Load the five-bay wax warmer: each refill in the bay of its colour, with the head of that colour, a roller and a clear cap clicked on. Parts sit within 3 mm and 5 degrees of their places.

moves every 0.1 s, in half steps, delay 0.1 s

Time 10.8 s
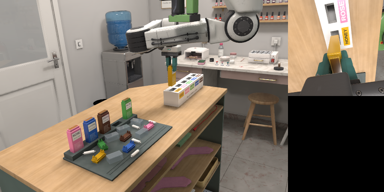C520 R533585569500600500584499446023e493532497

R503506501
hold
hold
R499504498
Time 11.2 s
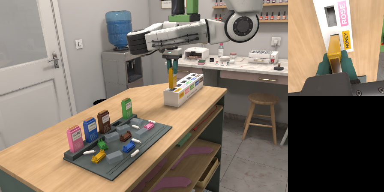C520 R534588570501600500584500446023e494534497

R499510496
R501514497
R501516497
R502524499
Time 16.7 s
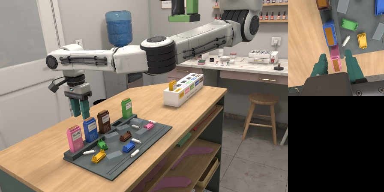C520 R432595459501600500582500443038e507533423

R469516469
R487512488
hold
hold
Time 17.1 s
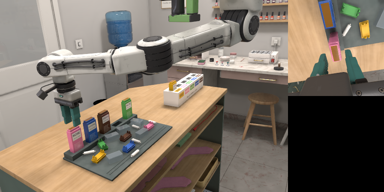C520 R427598453500600500582500443038e505533427

hold
R500498500
R500506500
R499518503500502500500
R500534504
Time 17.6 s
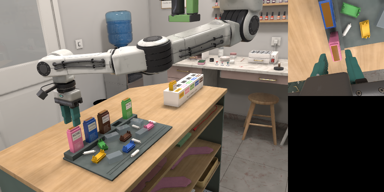C520 R427599453500600500582500443038e505534427

R501546502
R502546499
R500536500
R500522500
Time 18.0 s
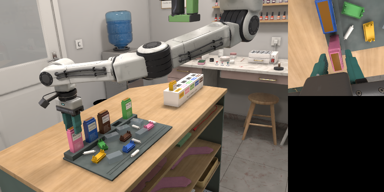C520 R426607454500600500582500443038e505538429

hold
hold
R500500500500500500462
hold
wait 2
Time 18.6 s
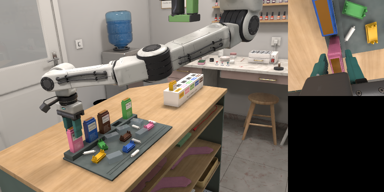C520 R426610454500600500582500443038e505540430

hold
hold
hold
hold
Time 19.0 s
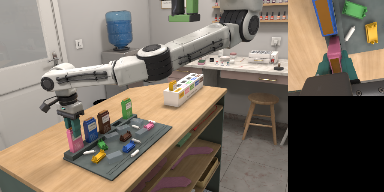C520 R426610454500600500582500443024e505540430

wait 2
R500482500
R500462500
R500430500e500460487
R503406501e499448485
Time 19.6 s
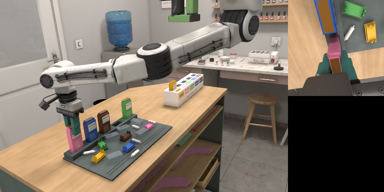C520 R426605454500600500582500443023e504536428

R506392504e500452487
R511394513e501472491
R526406529e508482486
R543418546e511488483
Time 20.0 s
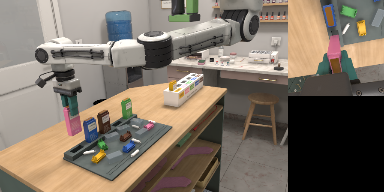C520 R428583456500600500582500443023e505529425

R558438564e510498486
R567458575e505502492
R571474580e505494492
R573482581502498499500e504496494
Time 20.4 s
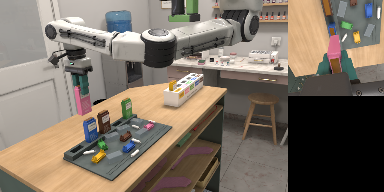C520 R439572467500600499582500443023e507528423

R576490583e499506503
R576498583e493510511
R575502585e489510517
R574500583e484506525
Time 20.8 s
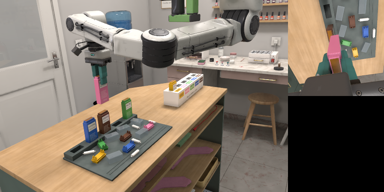C520 R454569484499600500582501443023e507529423

R576500583
R576500583
R574500583e477524547
R574500583e475518552
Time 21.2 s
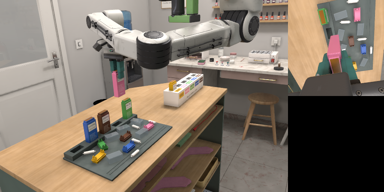C520 R472570504500600500582500443023e502532431

R574500583499498498500
R575500581
R573500581
R573500581
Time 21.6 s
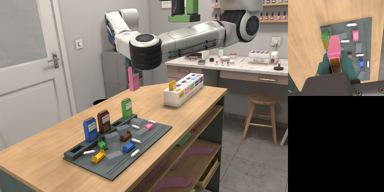C520 R485570519500600500583500444023e498534441

R573498581e476484578
R573498581e478474577
R575498581
R573500581
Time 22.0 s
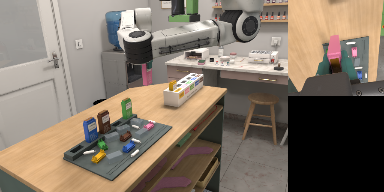C520 R501570537500600499583500444023e492531457

R574500583
R573500581
R575498581e503488599
R573498581500498500500e508468600
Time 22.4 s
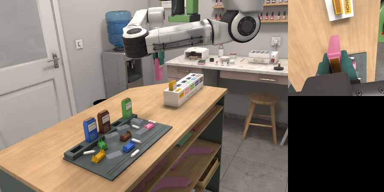C520 R517570554500600499583499444023e491532479

R573502581e510448595
R573508581e519462595
R573514579e526488597
R569526575503500501500e532508591
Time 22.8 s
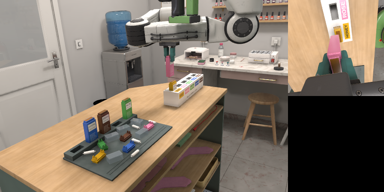C520 R532571572500600499583499445023e493524500

R553554557e527528565
R535568536e519534538
R515568518
R504546505
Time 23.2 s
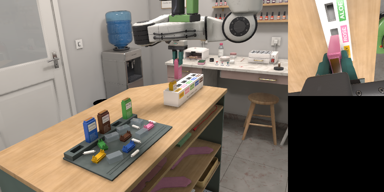C520 R544583584500600500583500445023e500530516

R500522500
R499508498
hold
hold
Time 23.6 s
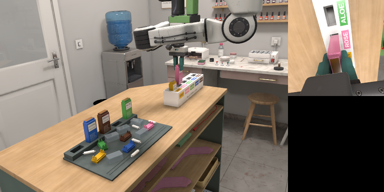C520 R544588585500600500583500445023e500532516

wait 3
R499498498
hold
hold
R500498500
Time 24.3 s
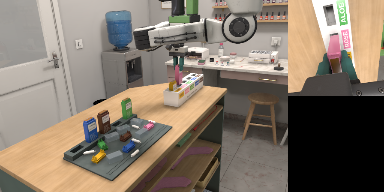C520 R544588585500600500583500445023e500532515

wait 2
R498504501500498500500
R499510503
R499514503
R500516500
R500524500
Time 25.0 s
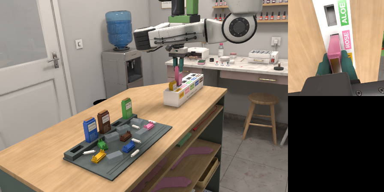C520 R544590585500600500584500446023e500533515

R500532500
R500546500
R500556500e506528498
R502552499e506524500
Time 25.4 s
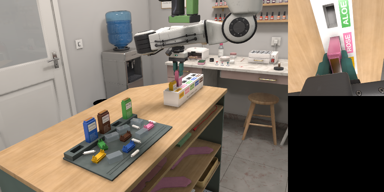C520 R544597585500600500584500446023e500538515

R502540499e504518499
R499526498
R500514500
R500506500
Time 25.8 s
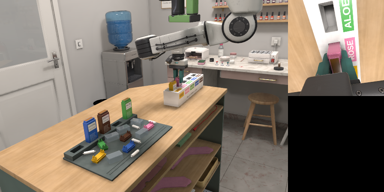C520 R544606585500600500584500446023e501542515

hold
hold
R500500500500500500515
hold
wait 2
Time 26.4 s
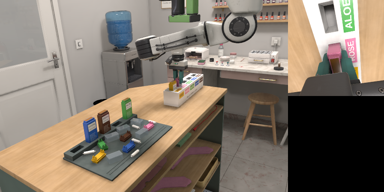C520 R544607585500600500584500446023e501542515

hold
hold
hold
hold
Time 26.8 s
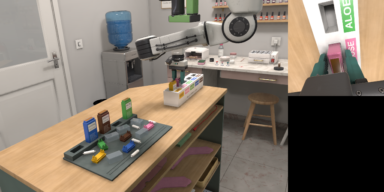C520 R544607585500600500584500446038e501542515

hold
hold
R502484499
R499466496
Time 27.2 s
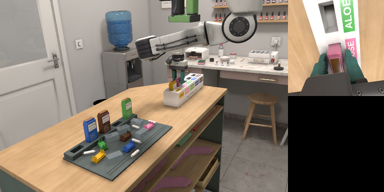C520 R544607585500600500584500446038e501542515

R486446486
R469436473
R448448453e472470442
R432472438e467476418
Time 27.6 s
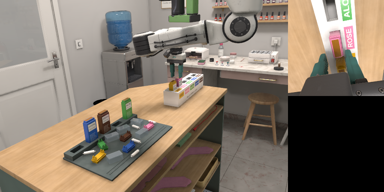C520 R539596581500600500584500446038e499538511

R422490429
R421496427500502500500
R422498429
R422502429e488494406
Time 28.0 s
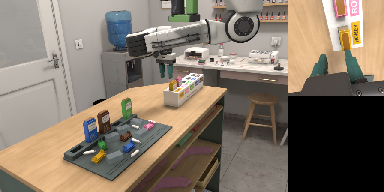C520 R523593566500600501583500445038e493535492

R422502429e493490408
R421500427498502501500e498492411
R421502427e503496411
R422504429e507496416
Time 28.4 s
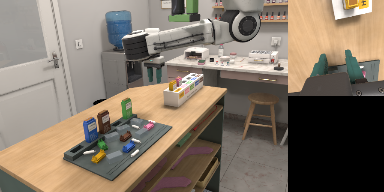C520 R504594549500600500583500444038e491533467

R422502429e511500421
R422500429500502500500e515508426
R422502429
R422504429
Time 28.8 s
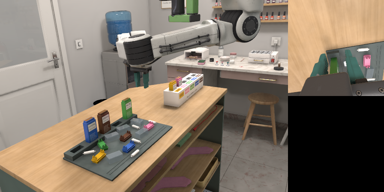C520 R490594536500600500582500443038e493534455

R425506430
R431508436
R448514453e510496470
R470516473500502500500e505496485
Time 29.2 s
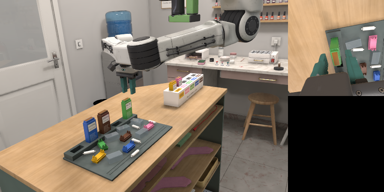C520 R475596522500600500582500443038e497535443

R487510488e502500495
Re502506499
hold
hold
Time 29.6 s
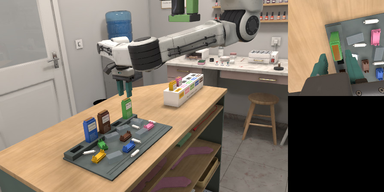C520 R472598519500600500582500443038e498535441

hold
hold
hold
R503500501
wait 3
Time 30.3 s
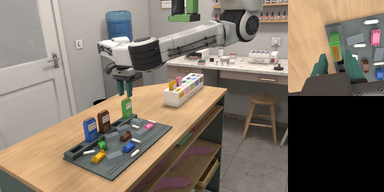C520 R472598519500600500582500443038e498535441

R500512500
R500528500
R502544499
R502548499
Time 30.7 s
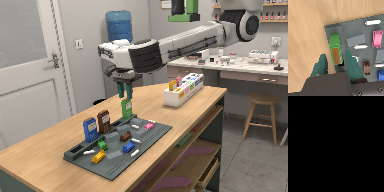C520 R472603519500600500582500443038e499539441

R500542500
R500530500
R500514500
hold
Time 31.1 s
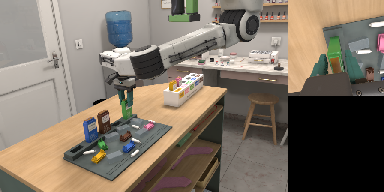C520 R472610519500600500582500443038e499543442

hold
R502500499500500500462
hold
hold
R500498500
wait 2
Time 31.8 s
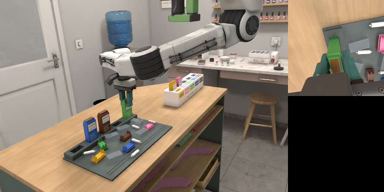C520 R472610519500600500582500443026e499543442

hold
hold
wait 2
R500484500e496484500
R502466506
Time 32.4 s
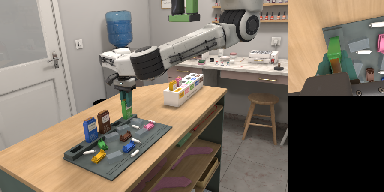C520 R472609519500600500582500443023e499542442

R507448525
R516438549
R525440572
R530448585
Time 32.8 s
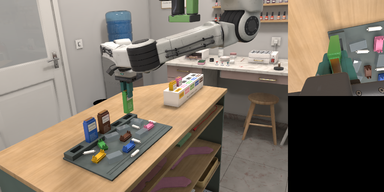C520 R475599526500600500582500443023e497537445

R535458592500498500500e476474579
R541462591e482484582
R548464587e488498581
R556466581e492496580
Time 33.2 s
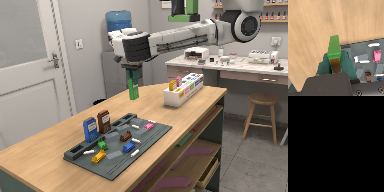C520 R482590545500600500582500443023e492533461

R566468578e494488575
R572470573e498488574
R577474569500498500500e501486577
R579476567
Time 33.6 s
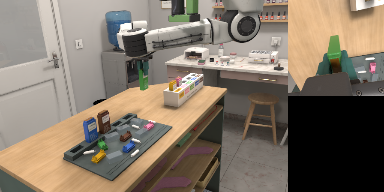C520 R496584562500600500582500443023e491531478

R583478561
R585476560
R586478559e515490573
R588480557e519482578
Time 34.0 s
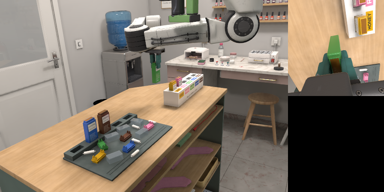C520 R514579575500600500583500444023e492529494

R589480554
R589480554500498500500
R588480557
R590488556e540490583
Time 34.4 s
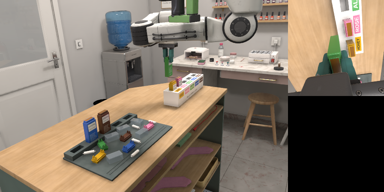C520 R533575587500600500583500445023e497526511

R590498556e542490578
R584510554
R565540542
R541564525
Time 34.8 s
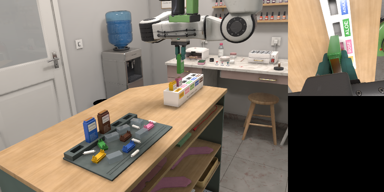C520 R551576599500600500583500445023e506525528

R519562510502498499500
R506542504
R500520500500500500500
hold
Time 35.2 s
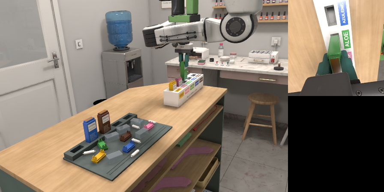C520 R555588601500600500584500445023e510533532

hold
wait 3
R499498498
hold
hold
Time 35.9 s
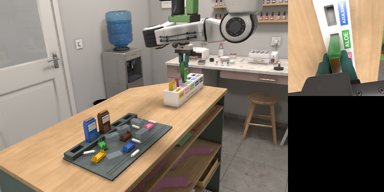C520 R554588601500600500584500445023e510533532

hold
R500504500
R500510500500498500500
R500514500
R500516500
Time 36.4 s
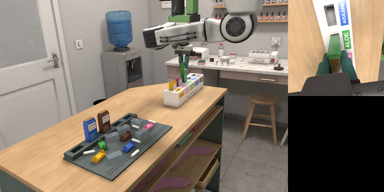C520 R554590601500600500584500446023e510534531

R500524500e503508501
R502532499e502512499
R501546497e504522499
R499556498e506528500
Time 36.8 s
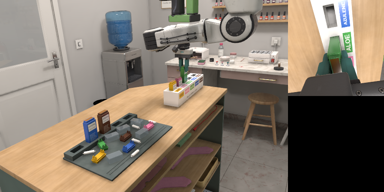C520 R555597601500600500584500446023e510537531

R500552500
R500542500
R500526500
R500514500
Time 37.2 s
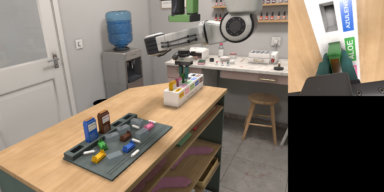C520 R554606601500600500584500446023e511542531

R499504498
hold
hold
hold
